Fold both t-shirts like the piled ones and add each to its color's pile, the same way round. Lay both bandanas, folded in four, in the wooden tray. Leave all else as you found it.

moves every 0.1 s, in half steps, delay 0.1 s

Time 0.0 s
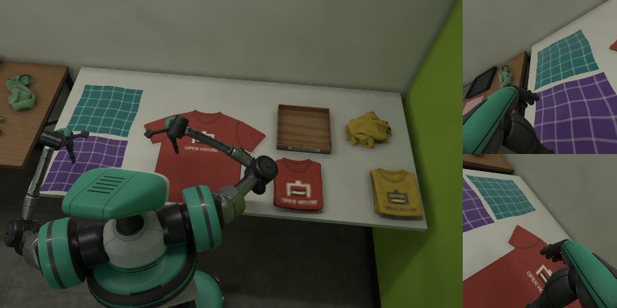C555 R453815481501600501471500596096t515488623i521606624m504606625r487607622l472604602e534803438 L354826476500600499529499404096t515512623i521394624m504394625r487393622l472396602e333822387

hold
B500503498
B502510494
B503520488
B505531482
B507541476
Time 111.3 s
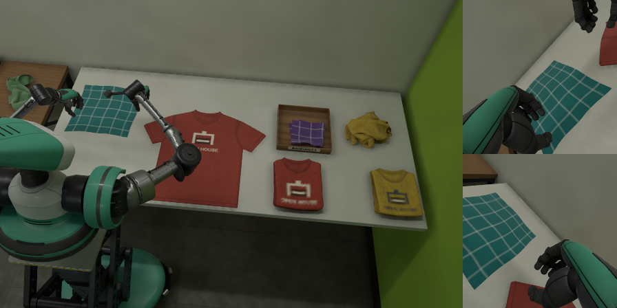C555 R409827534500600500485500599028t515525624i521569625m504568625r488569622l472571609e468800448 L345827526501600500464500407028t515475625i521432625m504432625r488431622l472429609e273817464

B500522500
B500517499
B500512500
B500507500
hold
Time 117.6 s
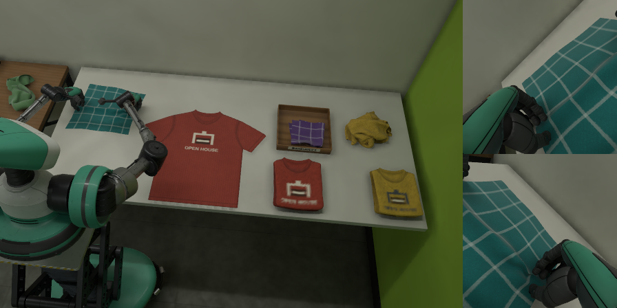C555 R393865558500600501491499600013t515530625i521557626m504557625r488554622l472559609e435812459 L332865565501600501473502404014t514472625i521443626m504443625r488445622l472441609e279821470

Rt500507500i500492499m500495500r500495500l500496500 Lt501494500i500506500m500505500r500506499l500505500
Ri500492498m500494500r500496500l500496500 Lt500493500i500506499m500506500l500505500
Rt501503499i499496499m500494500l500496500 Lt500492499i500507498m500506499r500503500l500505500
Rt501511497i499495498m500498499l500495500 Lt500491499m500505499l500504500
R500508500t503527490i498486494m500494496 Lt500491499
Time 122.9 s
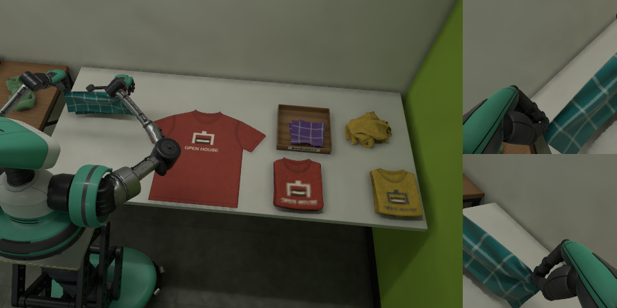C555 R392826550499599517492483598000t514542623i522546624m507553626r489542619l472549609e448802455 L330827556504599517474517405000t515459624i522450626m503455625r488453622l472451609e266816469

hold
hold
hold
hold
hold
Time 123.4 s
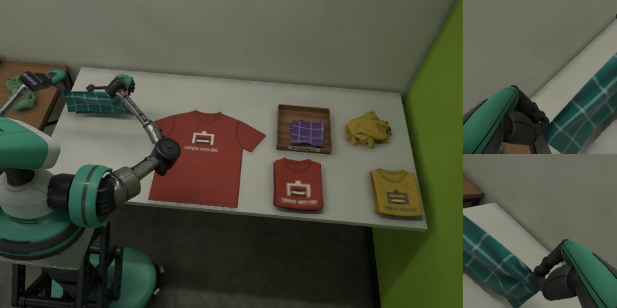C555 R392826550499599517492483598000t514542623i522546624m507553626r489542619l472549609e448802455 L330827556504599516474517405000t515459624i522450626m503455625r488453622l472451609e266816469

hold
hold
hold
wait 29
R500506492 L498506492
R498516482 L498516482
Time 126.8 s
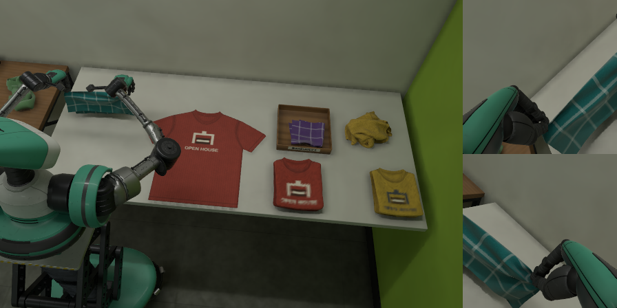C555 R392826550499599517492483598000t514542623i522546624m507553626r489542619l472549609e448802455 L330827556504599516474517405000t515459624i522450626m503455625r488453622l472451609e266816469

R498526470 L498526470
R496532462 L496532462e472514475
R497536456502500500500 L495536456
R496536454 L495534454502500500500
R496534454502500500500 L496532454
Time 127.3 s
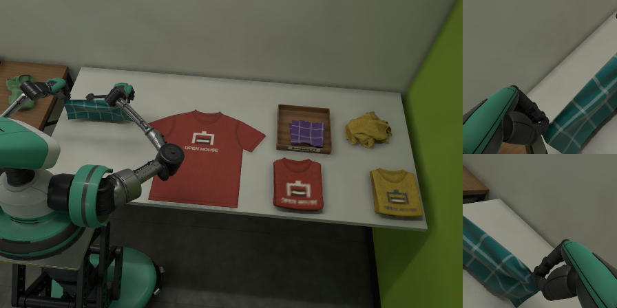C555 R391833542499598517492482598000t514542623i522546624m507553626r489542619l472549609e452806450 L330833548504598517474517405000t515459624i522450626m503455625r488453622l472451609e261819464

R496532454504500501500 L494532452504500499500
R496532454504500501500e524508468 L494532452504500499500
R496534454 L494532452504500499500
R496534454504500499500 L496534454
R497538456 L497538456502500500500
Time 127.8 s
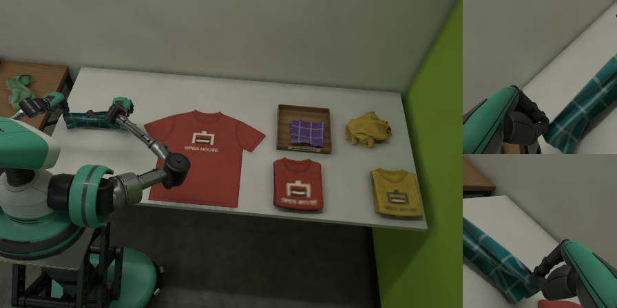C555 R390841531498598521492479598000t514542623i522546624m507553626r489542619l472549609e458809442 L329841536505598520474521406000t515459624i522450626m503455625r488453622l472451609e254823454

R497538458504500499500 L495538458504500497500
R497538458 L495538458
R497536456502500502500 L495536456502500500500
R497536456 L495536454
R496536454502500500500 L495534454
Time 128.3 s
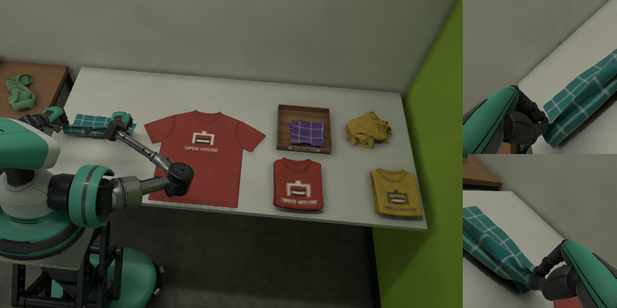C555 R389851519498597523492476597000t514542623i522546624m507553626r489542619l472549609e461813434 L328851525507597523474524406000t515459624i522450626m503455625r488453622l472451609e248826445

R496532454 L496532454
R496530454498500498500 L496530452e480494472
R496528454 L496528452498500500500
R497526456496500499500 L495526456496500501500
R496522460 L496522462494500501500
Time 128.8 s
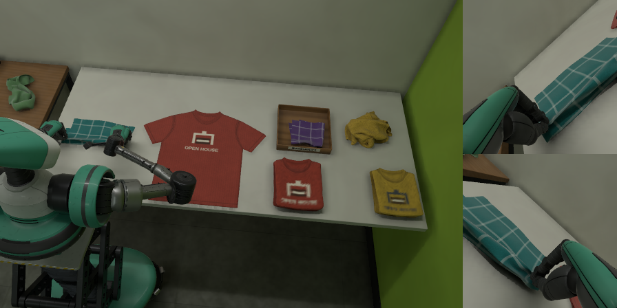C555 R388859508498597523492477597000t514542623i522546624m507553626r489542619l472549609e464815428 L326859513506597523474524406000t515459624i522450626m503455625r488453622l472451609e243825437

R498516470496500499500e506498491 L496516470
R498510480e505496495 L497510478
R500504490e502496500
hold
L500500500
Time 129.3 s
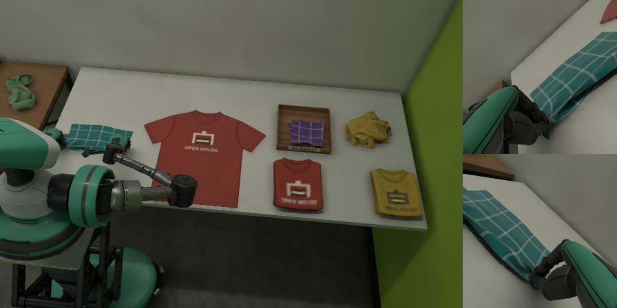C555 R387862500498598521492479597000t514543623i522547624m507553626r489542619l472549609e465815425 L326863506506598520474521406000t515458624i522450626m503455625r488453622l472451609e241825433

hold
hold
hold
R500502498498502500500t506534481r500501500 L500500498498500500500i496524488r500499500
R500502498496500501500t504523489i498491495m497493496r499508502l498506501 L500502498496500503500t503475487i498513494m501500498r499493501l498494501
R499502496496500499500t501498499i500509501m498509499r498522503l498516502 L499502496495500503500t501501497i499493499m500484501r499481501l497483501
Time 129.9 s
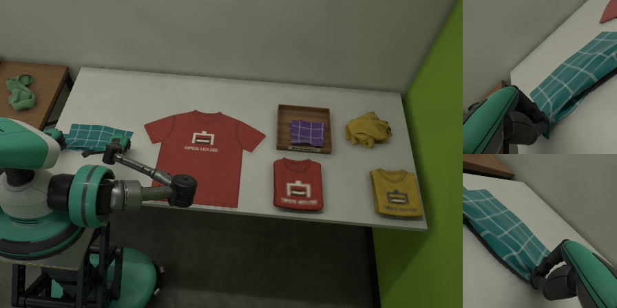C555 R387863500498598520492480598000t514543623i522547624m507553626r488543620l472549609e465815425 L326863506506598520474520406000t515458624i522451625m503454625r488453622l472451609e241825433

R501500496496500499500t501479501i500523501m498522500r499529502l500522501 L499502496494500501500t500521501i500477501m500478502r499477501l499478501
R499500496494500499500t502473502i501523501m500519499l502520499 L499500496494500501500t499529502i501476500m501476501r500479500l502480499
R499500496t501479502i499520500 L499500496496500501500t499522502i500481500m501485499r501489499l503491499
R499502496496500501500t500492500i499509499r500505499l501506499 L501502496496500501500t500508500i499493499m501493499l502494499
R499502496496500501500i499503500 L501502496496500501500i499499500
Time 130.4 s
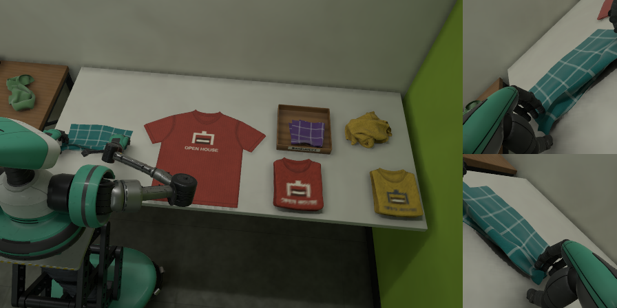C555 R387863499499599516492484598040t515519624i521573626m504574625r487573622l472575609e465815426 L326863505504599515474516405040t515481624i522425625m504426625r487426622l472426610e241825434

R500500498496500499500r500502500 L502500498496500501500
hold
hold
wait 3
R502486498t500494500i500505499m500506500r500505500l500506500 L498486498t500505500i500494500m500494500r500494500l500494500
R501472496t500489500i500511499m500511500r500511500l500512500 L497472496t500511500i500489500m500489500r500489500l500490500
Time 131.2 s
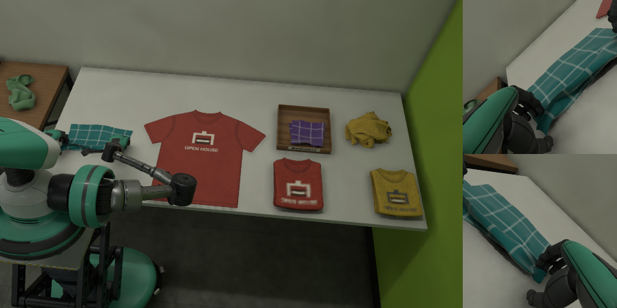C555 R387863499499599514492486599041t515519624i521575626m504575625r487575622l472576609e464815426 L326863504504599513474514404040t515481624i521426626m504426625r488425622l473423609e242825434

R501454496t500489500i500510500m500510500l501508500 L497454496t500511500i500489500m500490500r500489500l500490500
R502442498498496500500r500506500l501503500 L497444496500504500500t500507500m500494500
R502436508498486500500i500502500l500502500 L499440496498514500500
R501442516496476499500 L500444498496524503500
R501452522494470499500 L502456500495528503500
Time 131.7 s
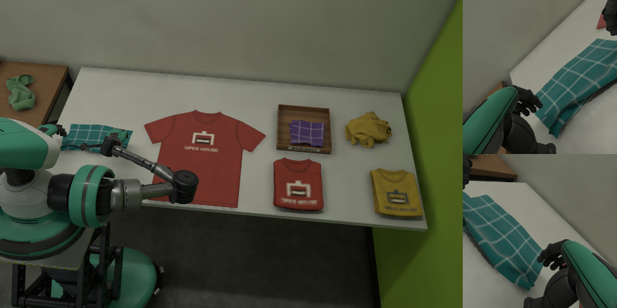C555 R388852499499599513488487598064t515507624i521586625m504586625r487586622l473587609e466811427 L325852504504599513470514406063t515492624i521414626m504414625r488413622l473411609e240821437

R501462524494468499500 L502466502493530504500l500499500
R501472524494468499500 L504476501493532504500
R501476526494468499500 L504480501495534503500
R499482527494468499500e498480519 L506484501495534503500
R499486527493468497500 L504488501495532503500
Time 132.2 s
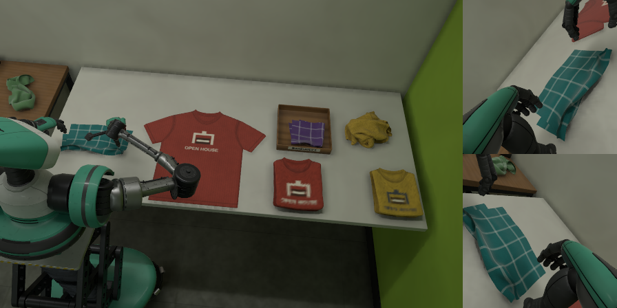C555 R388843505498600507462493592064t515507624i521586625m504586625r487586622l472589609e468805430 L326844503504600507445508417064t515493624i521414626m504414625r488413622l473412609e237815440

R500490529495468497500 L506492501495532503500
R500490529495468497500 L506494501496532503500
R499492525496470499500 L506496499496530503500
R498494521498474498500 L506496499496524503500
R497498517498480498500 L504498499496518503500
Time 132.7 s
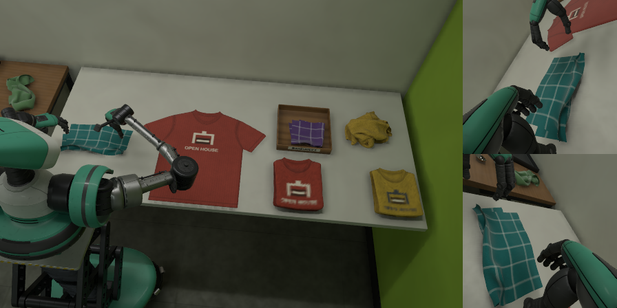C555 R388841511499600501438498578064t515507624i521586625m504586625r487586622l472589609e465802436 L327842503502600502424503435064t515493624i521414626m504414625r488413622l473412609e238813444

R499498513498486498500 L504498499498514502500
hold
hold
hold
L500500500
